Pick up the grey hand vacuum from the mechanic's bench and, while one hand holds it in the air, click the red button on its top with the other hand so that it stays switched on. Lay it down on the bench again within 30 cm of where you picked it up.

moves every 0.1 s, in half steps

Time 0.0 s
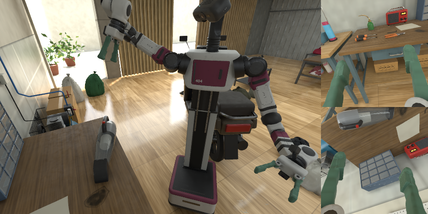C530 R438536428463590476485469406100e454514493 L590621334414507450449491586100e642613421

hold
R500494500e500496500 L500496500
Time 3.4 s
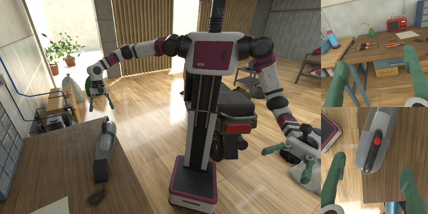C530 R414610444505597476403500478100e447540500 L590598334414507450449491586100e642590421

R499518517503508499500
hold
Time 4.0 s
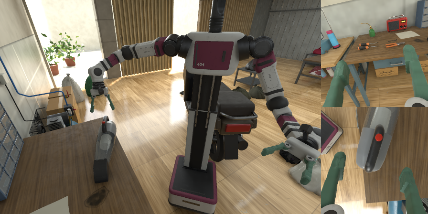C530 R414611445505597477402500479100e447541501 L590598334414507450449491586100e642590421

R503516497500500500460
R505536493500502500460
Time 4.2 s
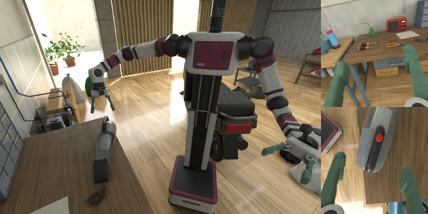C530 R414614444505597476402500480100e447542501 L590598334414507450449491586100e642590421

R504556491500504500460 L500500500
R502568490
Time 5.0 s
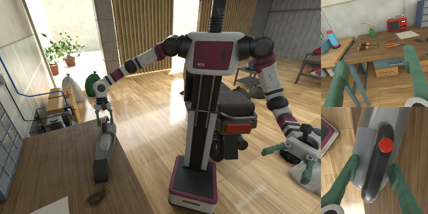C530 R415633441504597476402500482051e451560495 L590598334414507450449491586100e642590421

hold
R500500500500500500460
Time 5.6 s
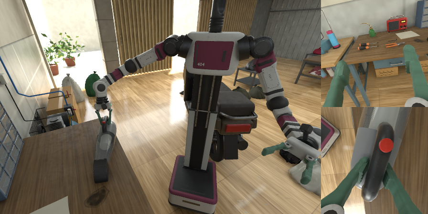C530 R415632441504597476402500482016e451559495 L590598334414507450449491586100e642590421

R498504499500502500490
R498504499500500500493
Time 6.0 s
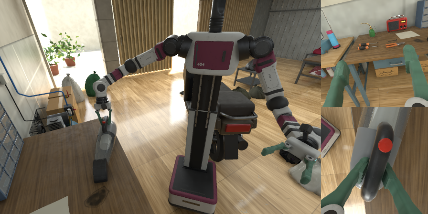C530 R415632442505597476402500482018e451559495 L590598334414507450449491586100e642590421

hold
hold
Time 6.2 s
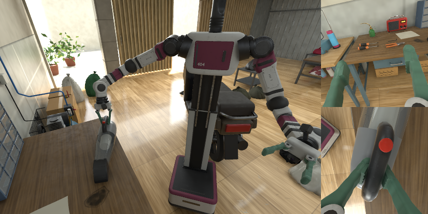C530 R415632441504597476402500482013e451559495 L590598334414507450449491586100e642590421

hold
hold
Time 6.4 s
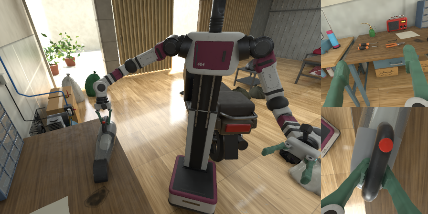C530 R415632441504597476402500482012e451559495 L590598334414507450449491586100e642590421

hold
hold
hold
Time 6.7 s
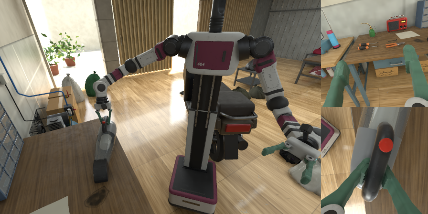C530 R415632441504597476402500482012e451559495 L590598334414507450449491586100e642590421

R498488499 L481494503496504490460
R498470499 L462488508491508479460
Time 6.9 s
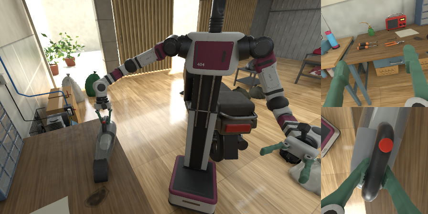C530 R415631442504597477402500482012e451559496 L587597335413510451451496587100e642590421

R500442496 L444478515486512470460
R508420492 L432472523481518462460
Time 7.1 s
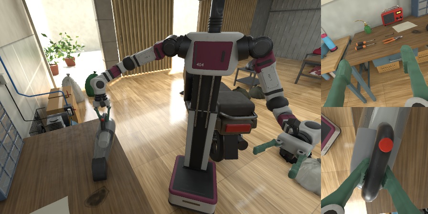C530 R414625441504598479401500483012e450555497 L580595337413519455455507589088e641590420

R531408478492496499500 L428470526478522458460
R554404464492494499500 L428470526480526459460
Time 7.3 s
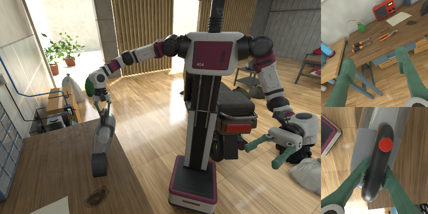C530 R418616439503598479402499482012e448548499 L571592340413529460465522591071e640589417

R575430447492492499500 L426468525480528459460
R587464433491490496500 L425470525480530459460
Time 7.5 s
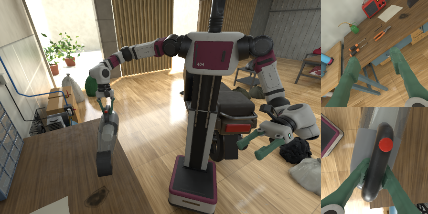C530 R426610433503598479402498479012e446542499 L563588342415539466479533592053e636588412

R592484426490488493500 L423470524480534459460
R591488423487488495500 L422468526482536460460
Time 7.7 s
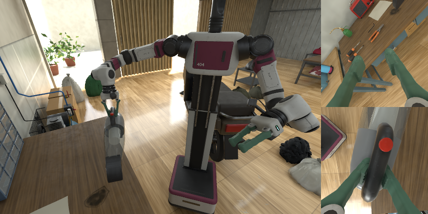C530 R436609425505597478403499476012e446546495 L554585345418550473496542590035e630586406

R592488426489490495500 L423468528483538463461
R595486429489490495500 L425466529482538464500
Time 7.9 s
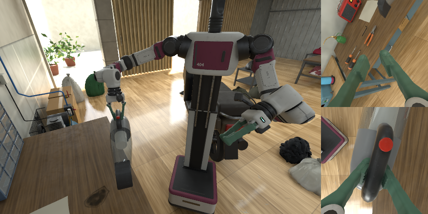C530 R445609417506597478404499473012e447553490 L545582348422559481515548587017e621583400

R596486427487488495500 L426464527484540467500
R595486429486488496500 L426466527485542470500
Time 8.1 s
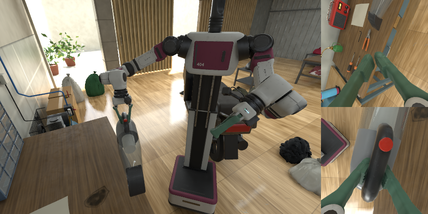C530 R455608409507597477405499469012e450561483 L536578350427568488534550580000e611578394

R593486429486490496500 L426468527486544470500
R592486430487490495500 L425468529488546471500
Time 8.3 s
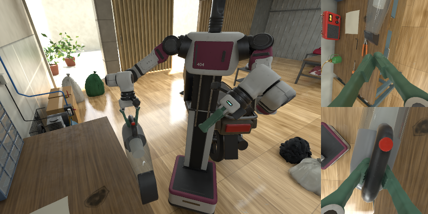C530 R465607400508597475406499465012e454569474 L528575353434575496552549570000e600572390

R592486430489490495500 L424476531489546474500
R592486430489490495500 L425486529490544478500
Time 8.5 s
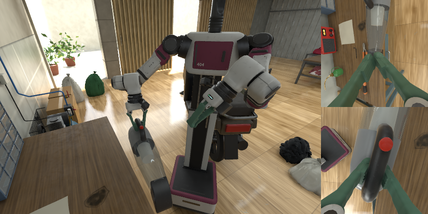C530 R475607393508597475407498462012e460575464 L519573356442581504568546557000e590564388

R592486430487490495500 L434504527493542482500
R591486434487490495500 L446520525495538485500
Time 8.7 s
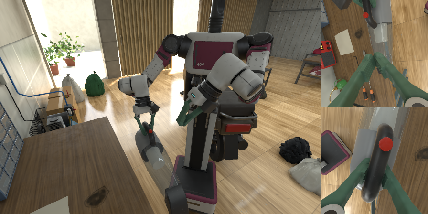C530 R485607385510596474409498459012e468580454 L511575359449585511580542544000e582556387

R579486442489492495500 L464528519497532488500
R566486452489492495500 L479530513497524492500
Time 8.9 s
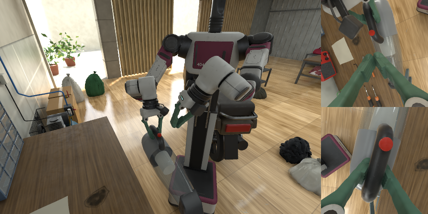C530 R493606378511596474410498456012e476582446 L508578361455588516586538534000e578551387

R549488466 L490526509498516495500
R535488478491496496500 L494518508497512497500
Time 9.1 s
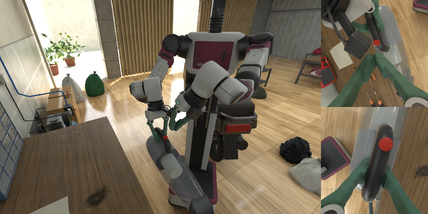C530 R497606374512596473411498455012e481583442 L507581361458589518589536529000e576549388

R517490490 L497508507
hold
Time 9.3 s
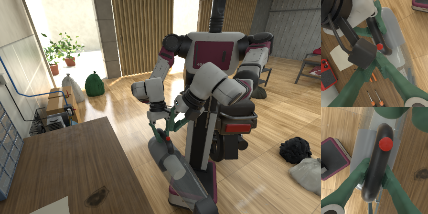C530 R499606373512595473411498454012e483583440 L506582362458589518589537527000e575548388

hold
R500490504491500496500
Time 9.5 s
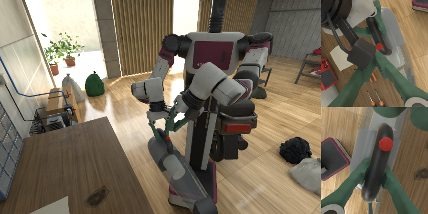C530 R498606373513595472411498454012e483583440 L506582362458589518589537527000e575549388

hold
L503498503500500500500
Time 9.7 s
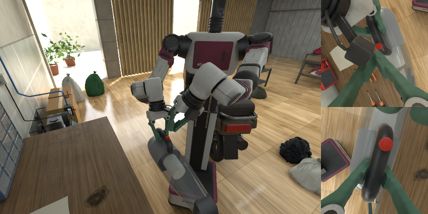C530 R498606374513595471411498454012e482583441 L506582362458589518589537527000e575549388

R504492502493500497500
R504492502
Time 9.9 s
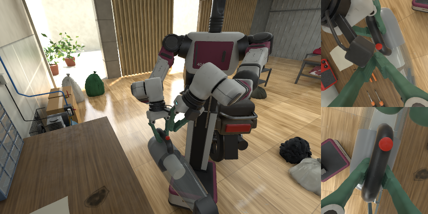C530 R499606373513595471411498454012e483584441 L506582362458589518589536527000e575549388

hold
R501492503493500497500
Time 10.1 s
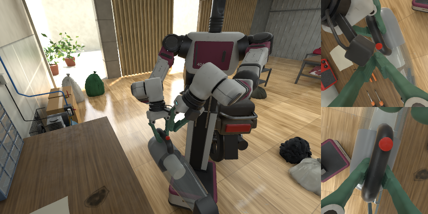C530 R499606373513595471411498454012e483584441 L506582362458589518589536527000e575549388

hold
L502496505
